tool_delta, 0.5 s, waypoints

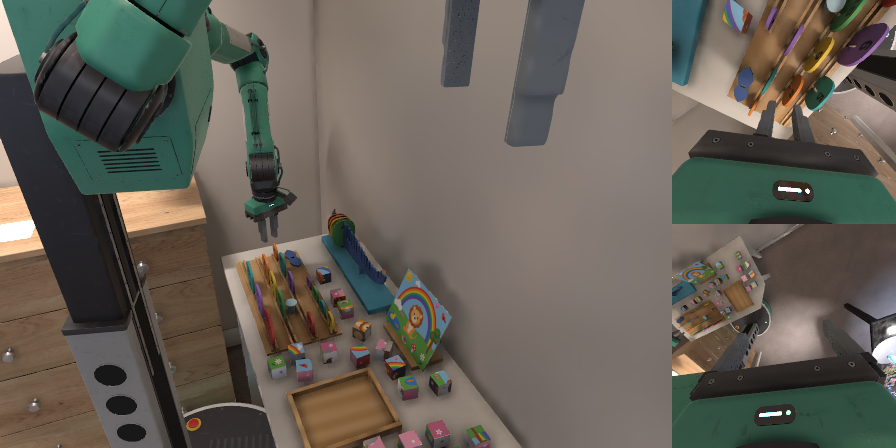R 95 89 309, 0 100 0, 11 0 -99, 110. L -202 727 1150, 0 100 -1, -71 -1 -70, 25. Base. Camera 889, -1 52 86, 100 2 0

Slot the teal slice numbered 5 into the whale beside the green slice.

R500500500500500500500 L487569528500500543500 B500500500
